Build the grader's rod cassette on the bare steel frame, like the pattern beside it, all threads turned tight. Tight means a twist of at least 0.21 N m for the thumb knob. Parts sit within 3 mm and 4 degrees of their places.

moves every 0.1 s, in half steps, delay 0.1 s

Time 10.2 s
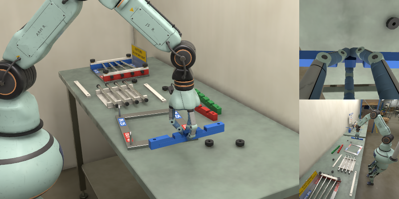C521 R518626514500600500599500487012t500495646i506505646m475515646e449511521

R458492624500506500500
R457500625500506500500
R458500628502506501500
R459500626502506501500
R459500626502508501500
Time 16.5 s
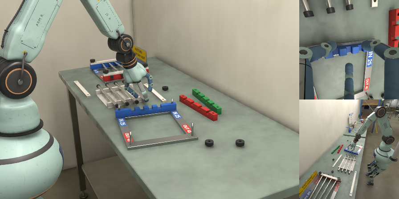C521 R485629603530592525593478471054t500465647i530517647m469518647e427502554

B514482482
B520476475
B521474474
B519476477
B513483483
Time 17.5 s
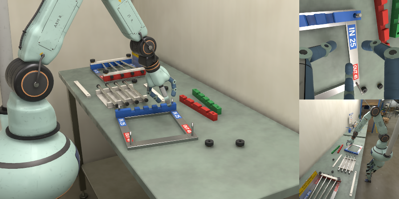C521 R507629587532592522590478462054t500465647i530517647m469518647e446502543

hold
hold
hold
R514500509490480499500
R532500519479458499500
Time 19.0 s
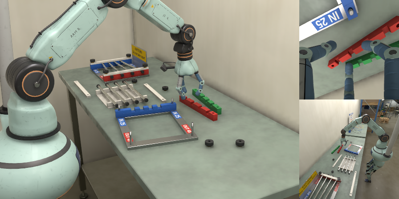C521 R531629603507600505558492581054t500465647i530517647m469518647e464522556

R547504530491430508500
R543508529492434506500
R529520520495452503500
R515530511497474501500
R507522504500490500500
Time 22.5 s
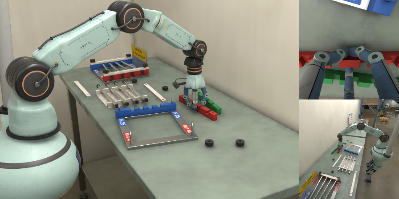C521 R537647608500600500505500600013t500493646i506504646m475514646e474544564

hold
R500494500t500507496i491494494m510494496
R500472500i490494494
R501444498500498500500m511493496
R496418488500492500500
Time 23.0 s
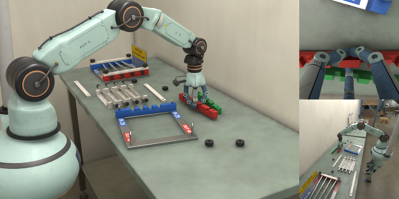C521 R537643608500600500504500600012t500493646i506504646m475514646e474543563

R490406473500486500500t500508495i489493492m513493495
R476418446499472502500t500510495i487493492m514492495
R461442422499458502500
R451468406500450500500
R446488396500446500500t500509495
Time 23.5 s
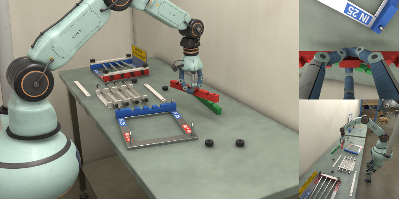C521 R531624595500600500479500598012t500494646i506504646m476514646e467524555

R444498391497444501500m514492494
R444500389497442501500
R444498389497440501500
R444498389497440501500
R445498387499440502500
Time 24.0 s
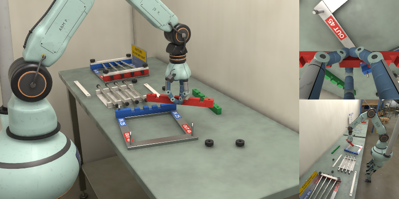C521 R516623565500600500432500573012t500494646i506504646m476514646e456507539

R446500389499442502500
R450502397497446501500
R456506410498452499500
R471520442498468499500
R484530472497484501500
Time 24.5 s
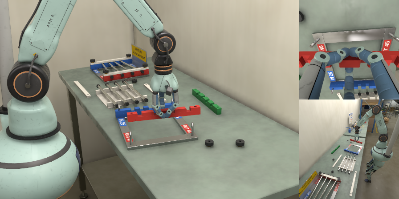C521 R503624537500600501406500533012t500494646i506504646m476514646e446498526

R497524491
R501508498500498500500
hold
hold
R499510502503500503500
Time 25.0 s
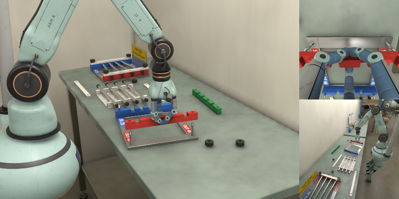C521 R502628535500600500404500528012t500494646i506504646m476514646e448499526

R501520504507502504500
R501522504506502502500
R499518502
R498510499
hold
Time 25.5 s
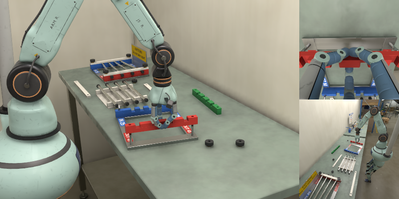C521 R502633536498600504404497529012t500494646i506504646m476514646e451501526

R500500500
hold
R500500500
R500506500
R500510500
R500514500
R500514500
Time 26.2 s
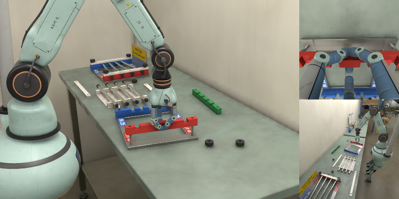C521 R502634536499600504404498529012t500494646i506504646m476514646e452502526

R500508500
hold
hold
R500516500
R500532500
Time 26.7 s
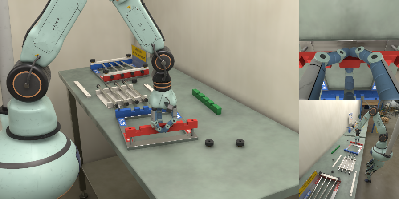C521 R502636536498600504404498529012t500494646i506504646m476514646e454503526

R500540500
R500534500
R500522500
hold
hold
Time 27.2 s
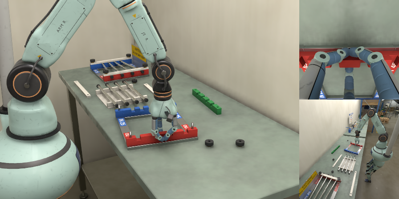C521 R502645536498600503404497529011t500494646i506504646m476514646e460507527

hold
Rt500505497i494496496m507496497
Rt500499500i499500500m501500500
Rt500498500i502501500m498501500
Rt500496500i504502500m497502500
Rt500485500i513508500m492505500
Rt500476500i522513500m482511499
Rt500478501m487507500
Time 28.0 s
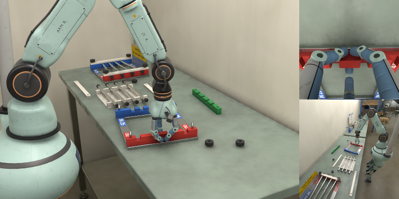C521 R502645536498600504404497529023t500487646i511506646m472517647e460507527

Rm495503500
Rm503498500
Rm507496500
R500492500m508495500
R500476500m507496500
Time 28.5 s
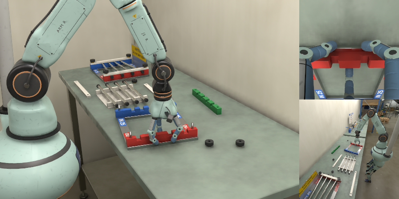C521 R502645536499600504404498529059t500465647i530517646m463522646e460507527

R500458500
R500444500
R500444500
R500454500
R500472500
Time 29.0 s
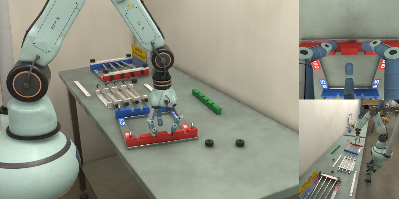C521 R502633536499600504404498529054t500465647i530517646m470518646e452501526

R500488500
hold
hold
B499500500
B493496500
B483488500
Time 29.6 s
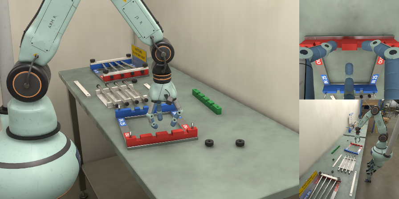C521 R502630536498600504404498529054t500465647i530517646m470518646e449500525

B472479499
B463473499
B458471499
B459471499
B464474499
